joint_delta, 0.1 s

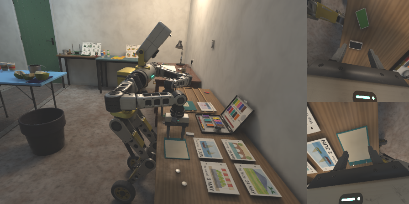R joints 116 90 -112 113 -88 93 -78, 343 -425 96, 0 0 -100, -98 -19 -1, 60. L joints 82 -9 -87 102 83 -97 38, 255 -119 65, 0 0 -100, 96 29 0, 65. Torso joints 311. Base. Camera 402 -1204 596, -21 90 -38, 97 24 4

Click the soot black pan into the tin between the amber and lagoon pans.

R499499500499499501501500 L485480481474480517495500 B500500500
